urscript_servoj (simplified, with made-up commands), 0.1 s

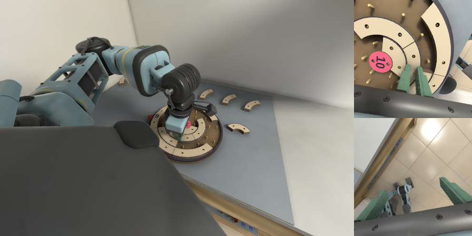R joints 152 74 -90 129 -68 105 -112, 375 -328 181, 0 0 -100, -17 -99 0, 110. L joints 131 64 -91 140 -86 90 18, 362 249 56, 1 0 -100, -85 -53 0, 12. Torso joints 267. Base. Head 52 47. Camera 203 62 407, 42 54 -73, 79 -62 0
right: servoj([2.6572, 1.2833, -1.5694, 2.2454, -1.1798, 1.8295, -1.9588])
right: rq_move(0)
left: servoj([2.2906, 1.1251, -1.5965, 2.4465, -1.4985, 1.5777, 0.3088])
left: rq_move(227)
set_torso([0.267])
set_base([0.000, 0.000, 0.0000])
set_head([0.9079, 0.8190])

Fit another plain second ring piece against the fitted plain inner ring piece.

right: servoj([2.6583, 1.2816, -1.5688, 2.2438, -1.1789, 1.8304, -1.9583])
left: servoj([2.2875, 1.1255, -1.5972, 2.4482, -1.5012, 1.5758, 0.3099])
set_base([0.000, 0.000, -0.0001])
